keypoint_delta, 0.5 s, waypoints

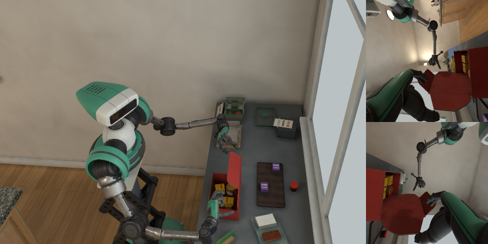R 71 1393 1052, 79 31 53, -40 -39 83, 81, tips 15 -1 124, 24 95 126, 6 95 125, -10 40 66, -21 39 60. L 134 1395 1413, 56 31 -77, 65 41 64, 82, tips 15 2 124, 24 -95 125, 7 -95 125, -10 -40 66, -21 -39 59. Base. Camera 1607, -6 64 77, 100 10 0

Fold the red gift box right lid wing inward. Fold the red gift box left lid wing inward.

R504513512520466462510537485t500500500i500500500m500500500r500501499l500500500 L502512487531468528512538511t500500500m500500500r500500499l500500500 B500500500
